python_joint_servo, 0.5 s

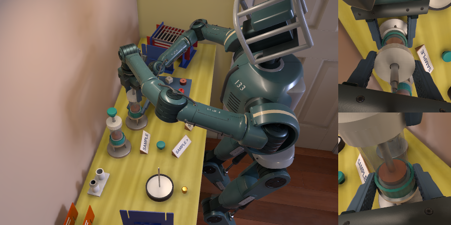R joints 59 56 -79 106 -71 20 -44, 498 -90 80, 40 82 -41, 90 -44 -1, 57. L joints 103 -7 -99 58 -73 88 -70, 500 -86 171, 0 0 -100, -72 69 0, 57. Torso joints 401. Base. Camera 343 827 1075, 1 -67 -74, -100 -1 0
right.servo_j([1.027, 0.979, -1.377, 1.857, -1.233, 0.348, -0.764])
right.gripper.move(0.057)
left.servo_j([1.803, -0.116, -1.734, 1.014, -1.278, 1.534, -1.230])
left.gripper.move(0.057)
torso.move(0.401)
base.move(0.000, 0.000, 0.000)

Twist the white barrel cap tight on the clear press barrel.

right.servo_j([1.026, 0.976, -1.376, 1.851, -1.229, 0.353, -0.765])
right.gripper.move(0.051)
left.servo_j([1.764, -0.109, -1.678, 1.017, -1.341, 1.562, -2.175])
left.gripper.move(0.051)
